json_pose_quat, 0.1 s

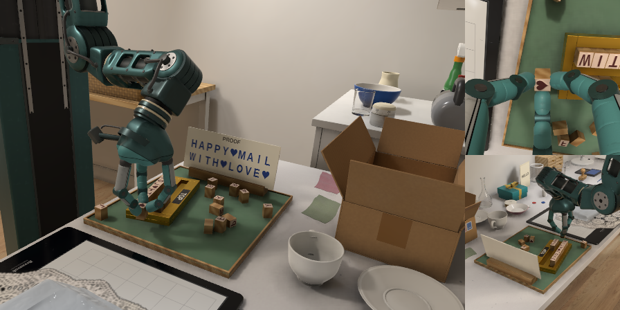R 411 -58 59, -1 0 -100, -1 100 0, 13, tips 0 -17 152, 15 9 152, -9 5 149. Base. Camera 923 -443 399, -60 72 -35, 75 65 8
{"arm": {"position": [0.411, -0.058, 0.059], "rotation": [0.004, 0.003, -1.000, 0.002], "gripper": 0.013, "thumb": [0.000, -0.017, 0.152], "index": [0.015, 0.009, 0.152], "middle": [-0.009, 0.005, 0.149]}, "base": [0.000, 0.000, 0.000]}

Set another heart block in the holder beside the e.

{"arm": {"position": [0.392, -0.031, 0.073], "rotation": [0.021, 0.123, -0.992, 0.009], "gripper": 0.000, "thumb": [0.000, -0.011, 0.149], "index": [0.007, 0.004, 0.148], "middle": [-0.008, 0.004, 0.148]}}
